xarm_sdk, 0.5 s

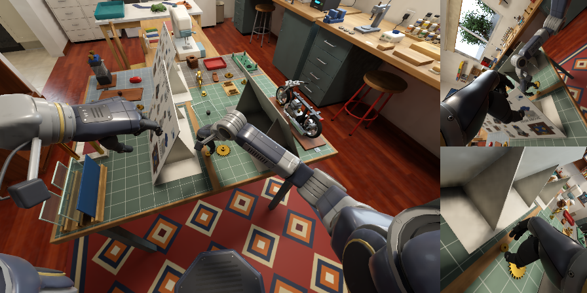R 534 7 57, 0 0 -100, 81 58 0, 36, tips 15 21 124, 24 72 126, 6 73 125, -10 40 66, -22 39 60. L 367 142 322, 36 -8 -93, -38 90 -23, 38, tips 15 -11 124, 15 -83 125, 6 -44 74, -10 -40 66, -22 -39 59. Base. Head -5 52. Camera 108 -5 617, 61 -6 -79, -9 -100 0
right.set_servo_cartesian([533.9, 6.8, 57.1, -179.9, 0.0, 125.5])
right.set_gripper_position(317)
right.move_thumb(15.3, 21.3, 124.5)
right.move_index(23.6, 71.7, 125.6)
right.move_middle(6.0, 72.6, 125.4)
right.move_ring(-9.8, 40.4, 65.8)
right.move_little(-21.7, 38.7, 59.9)
left.set_servo_cartesian([367.0, 141.5, 322.0, -166.3, 16.7, -153.0])
left.set_gripper_position(333)
left.move_thumb(15.3, -10.6, 124.0)
left.move_index(15.0, -82.8, 125.4)
left.move_middle(5.7, -43.8, 73.9)
left.move_ring(-10.1, -40.2, 66.3)
left.move_little(-21.6, -39.4, 59.1)
base.move(0.0, 0.0, 0.0)
head.move(-5.3, 52.4)

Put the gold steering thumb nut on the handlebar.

right.set_servo_cartesian([534.2, 6.9, 52.3, -180.2, 0.0, 125.4])
right.set_gripper_position(314)
right.move_thumb(15.2, 21.8, 124.4)
right.move_index(23.6, 71.4, 125.6)
right.move_middle(6.0, 72.7, 125.3)
right.move_ring(-9.8, 40.4, 65.9)
right.move_little(-21.5, 38.6, 59.8)
left.set_servo_cartesian([366.7, 141.1, 322.2, -166.3, 16.8, -153.0])
left.set_gripper_position(336)
left.move_thumb(15.3, -10.3, 123.9)
left.move_index(14.9, -82.9, 125.4)
left.move_middle(5.7, -43.8, 74.0)
left.move_little(-21.4, -39.4, 59.1)
base.move(0.0, -0.1, 0.0)
